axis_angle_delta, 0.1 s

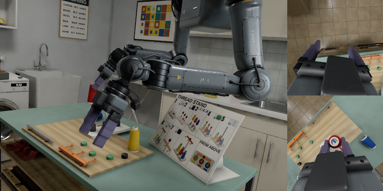R 440 -350 1053, 56 3 -83, 7 -100 1, 40. L 428 333 1037, 44 18 -88, 39 -92 0, 94. Base. Camera 419 979 1280, -18 -97 -19, -98 16 10

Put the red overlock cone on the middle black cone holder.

right position: -4.9 0.8 0.0; rotation: 0.18 -0.03 0.98 2.6; gripper: 3.0
left position: 0.0 0.0 0.0; rotation: 0.84 -0.41 0.34 0.1
